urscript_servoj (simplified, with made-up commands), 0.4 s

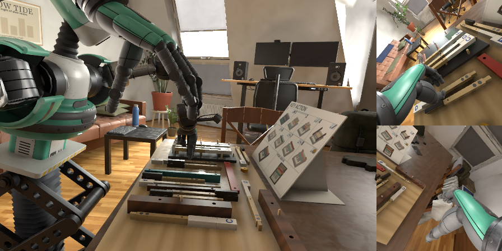R joints 120 98 -70 123 -88 88 -154, 418 -384 304, 1 0 -100, 100 -1 1, 96, tips 15 -12 123, 21 106 124, 4 106 125, -13 107 122, -28 104 102. L joints 122 28 -123 108 89 -102 165, 464 179 53, -1 5 -100, 1 -100 -5, 17, tips 15 -31 125, 24 -63 125, 6 -63 126, -10 -40 66, -21 -39 59. Torso joints 164. Base. Camera 486 -734 352, -4 98 -20, 100 5 5
right: servoj([2.0886, 1.7114, -1.2166, 2.1518, -1.5372, 1.5323, -2.6849])
right: rq_move(0)
right: set_thumb([0.015, -0.012, 0.123])
right: set_index([0.021, 0.106, 0.124])
right: set_middle([0.004, 0.106, 0.125])
right: set_ring([-0.013, 0.107, 0.122])
right: set_little([-0.028, 0.104, 0.102])
left: servoj([2.1322, 0.4952, -2.1399, 1.8899, 1.5537, -1.7789, 2.8714])
left: rq_move(210)
left: set_thumb([0.015, -0.031, 0.125])
left: set_index([0.024, -0.063, 0.125])
left: set_middle([0.006, -0.063, 0.126])
left: set_ring([-0.010, -0.040, 0.066])
left: set_little([-0.021, -0.039, 0.059])
set_torso([0.164])
set_base([0.000, 0.000, 0.0000])

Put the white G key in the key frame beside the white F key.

left: servoj([2.0992, 0.4818, -2.1497, 1.8737, 1.5312, -1.7590, 2.8829])
left: rq_move(211)
left: set_ring([-0.010, -0.041, 0.066])
